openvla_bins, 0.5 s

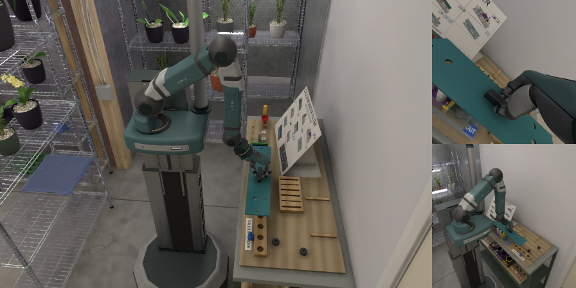R 188 128 1501, 5 78 63, 99 2 -11, 11, tips 15 32 125, 21 59 126, 4 59 125. Base. Camera 1236, -3 -77 -63

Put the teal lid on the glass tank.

128 128 128 128 128 128 0 128 128 128 128 128 128 128 128 128 23 128 128
